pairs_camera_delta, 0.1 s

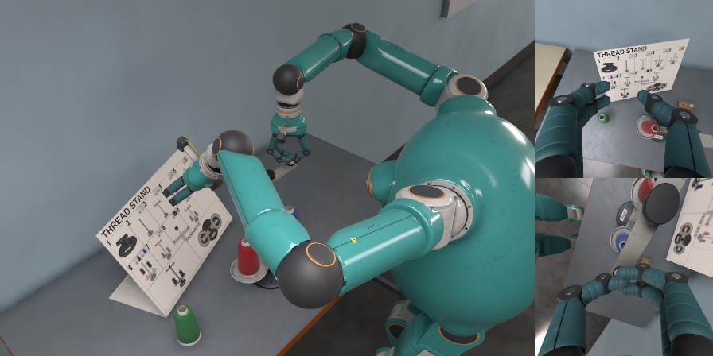R 57 -43 1268, 3 80 60, -97 -12 21, 0, tips 0 -2 125, 12 0 126, -12 0 126. L -187 23 1064, -53 32 78, 60 -52 61, 38, tips 0 28 146, 12 -27 146, -12 -27 146. Base. Camera 1088, -5 -79 -61

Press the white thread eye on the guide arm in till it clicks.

R: position x=+1 y=+7 z=+6 rotation rx=+0.2 ry=+0.4 rz=-0.5 grip=+1 thumb thumb_x=+0 thumb_y=+11 thumb_z=-6 index index_x=+0 index_y=-8 index_z=-3 middle middle_x=+0 middle_y=-8 middle_z=-3 | L: position x=-1 y=-1 z=+0 thumb thumb_x=+0 thumb_y=+0 thumb_z=+0 index index_x=+0 index_y=-1 index_z=+0 middle middle_x=+0 middle_y=+0 middle_z=+0
